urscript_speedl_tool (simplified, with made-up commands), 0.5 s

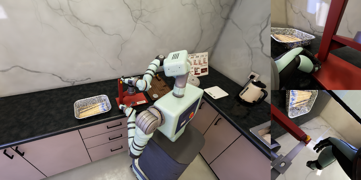R -45 592 868, -23 13 97, -97 0 -23, 40, tips 13 13 104, 18 65 105, 3 66 105. L -66 890 836, 14 56 82, 98 1 -17, 0, tips 12 -35 103, 19 -42 105, 4 -41 103. Base. Camera 918, 3 64 77, 100 -5 0

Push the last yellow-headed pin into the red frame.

right: speedl(in_tool([-0.016, -0.176, 0.150, 0.54, 0.55, 0.15]), a=5)
right: rq_move(129)
right: set_thumb([0.000, 0.000, 0.000])
right: set_index([0.000, 0.000, 0.000])
right: set_middle([0.000, 0.000, 0.000])
left: speedl(in_tool([0.000, 0.000, 0.001, 0.00, 0.00, 0.00]), a=5)
left: rq_move(255)
left: set_thumb([0.000, 0.000, 0.000])
left: set_index([0.000, 0.000, 0.000])
left: set_middle([0.000, 0.000, 0.000])
set_base([0.000, 0.000, 0.000])
